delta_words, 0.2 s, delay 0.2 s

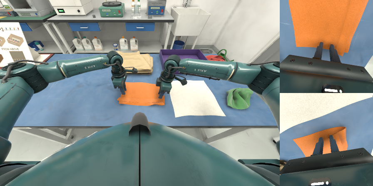R 124 447 342, -9 99 -6, -10 -7 -99, 21. L -99 445 370, 8 99 -8, -12 -7 -99, 22. Base. Head 0 52. Camera 467, 0 78 62, 100 0 0

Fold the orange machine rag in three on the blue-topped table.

R right 4 up 4 away 31 tipaway 4 tipright 1 open 2 L right 4 up 3 away 30 tipaway 4 tipright 1 open 2 E499500
